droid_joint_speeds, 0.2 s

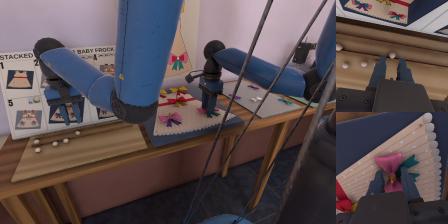R joints -28 -7 112 0 -105 120, 356 -70 32, 0 0 -100, -100 3 0, 34. L joints 32 9 99 0 -108 -34, 423 431 61, 0 -1 -100, -4 -100 1, 24. Torso joints 747. Base. Camera -182 334 389, 80 -33 -50, -39 -92 -1

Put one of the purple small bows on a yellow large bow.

[0.00, 0.01, 0.04, 0.00, -0.04, 0.00, 0.64, 0.00, 0.00, 0.00, 0.00, 0.00, 0.00, 0.75, 0.000, 0.000, 0.000, 0.00]
